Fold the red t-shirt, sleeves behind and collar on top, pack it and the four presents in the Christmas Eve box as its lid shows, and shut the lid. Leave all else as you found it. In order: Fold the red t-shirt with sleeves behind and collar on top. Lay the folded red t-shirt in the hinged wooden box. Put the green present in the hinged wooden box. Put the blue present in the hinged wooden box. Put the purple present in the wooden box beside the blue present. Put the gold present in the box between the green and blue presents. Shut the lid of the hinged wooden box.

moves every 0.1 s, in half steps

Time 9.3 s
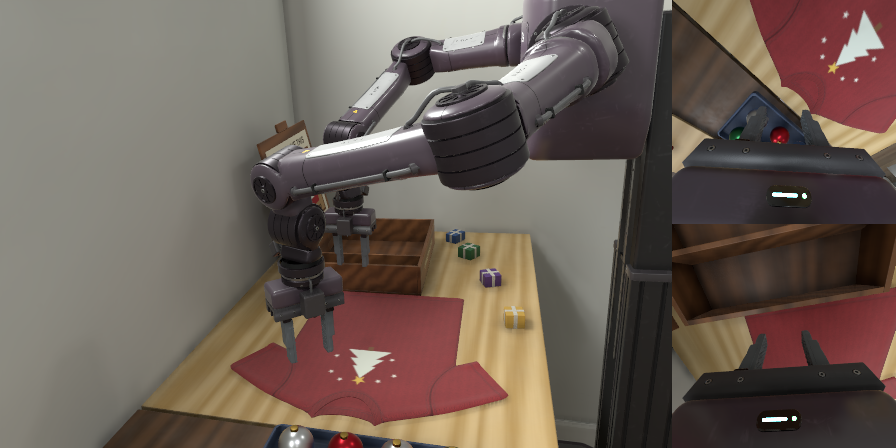C519 R499626539500600500594500466049e545517583 L479618436500600500593500537050e533526389

R502520505500496500500 L487526529500530500500
R501522507500496500500 L487526529499530502500
R501524507 L490530527499530502500
R502526505499498502500 L491536525500532500500
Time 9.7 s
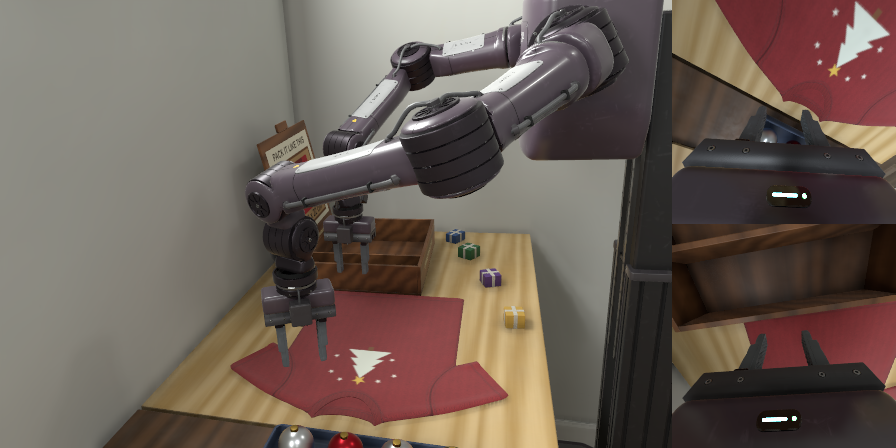C519 R498632541500600500595500468049e545520582 L476625442500600500599500514050e529530395

R502530505499496502500 L491544525500532500500
R502532505500496500500 L491548525500530500500e478518536
R501536507500496500500 L492552523499530502500e480520537
R503538506 L491552520501530503500e485528535
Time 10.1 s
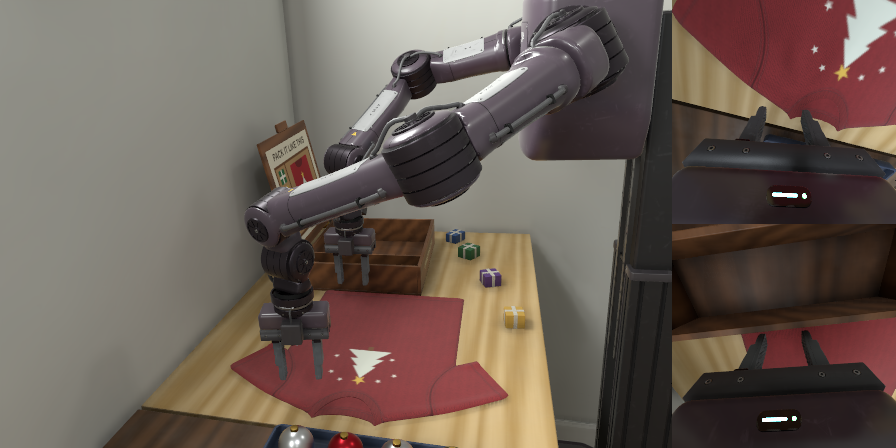C519 R498640542500600500596500471049e545525580 L473637447500600500599500489050e524534403

R502532505500498500500 L496548516500526500500
R503528504500498500500 L497540514500522500500
R503520504499498502500 L499530511499516502500
R503514504 L501520507501510503500
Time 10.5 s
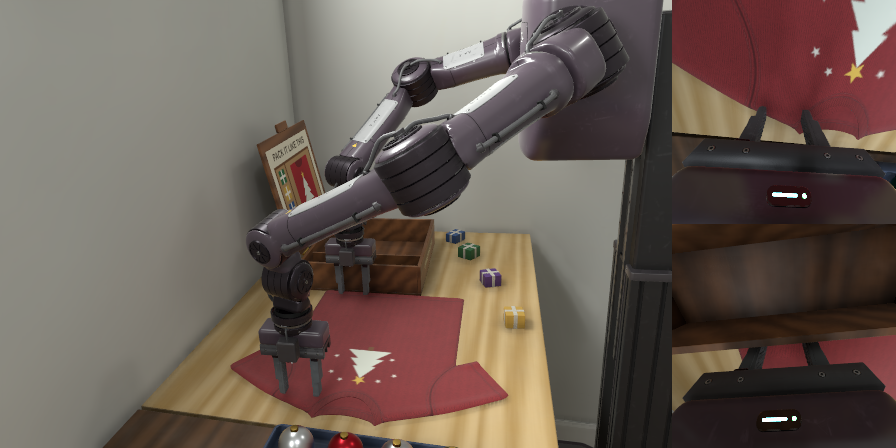C519 R498646542500600500596500473049e545529578 L472645449500600500597500474050e522539408

L503508504500506500500
L502500501500502500500
hold
hold
hold
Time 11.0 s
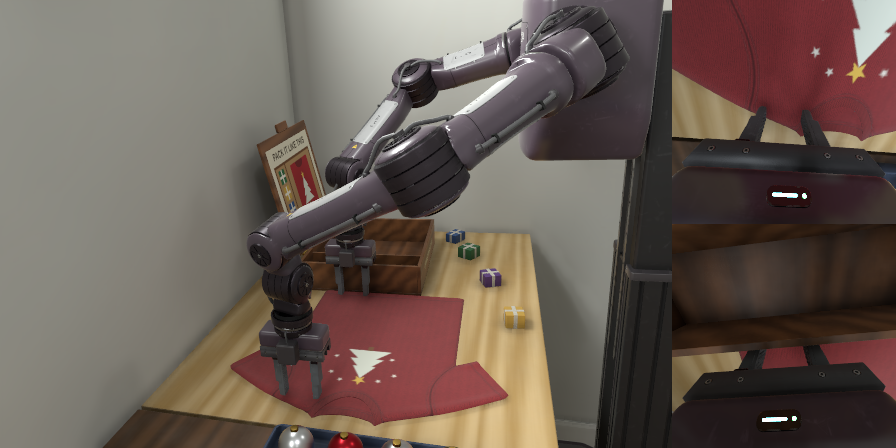C519 R498646542500600500596500472049e545530578 L472646450500600500596500473050e522539409

hold
R504498502 L504496502
R505498503 L505496503
hold
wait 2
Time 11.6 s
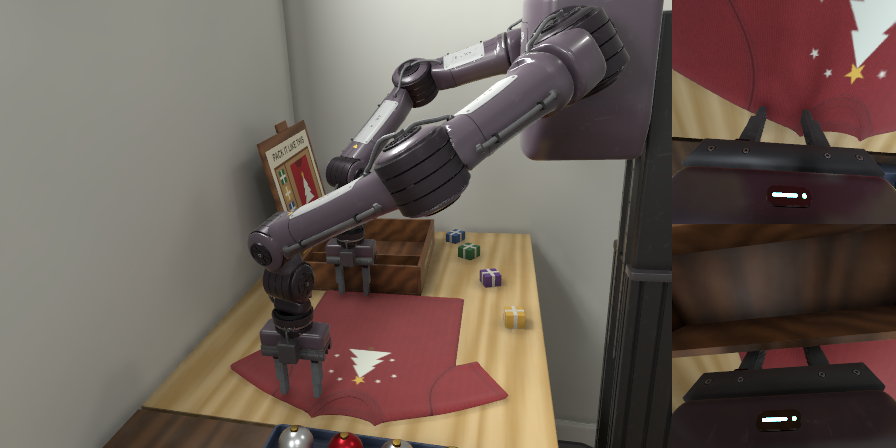C519 R498646543500600500596500472049e545530579 L472646450500600500596500473050e522539409

R502502501 L503502499
R502506501 L504508500
R504508500 L504512502
R504506500 L502514501
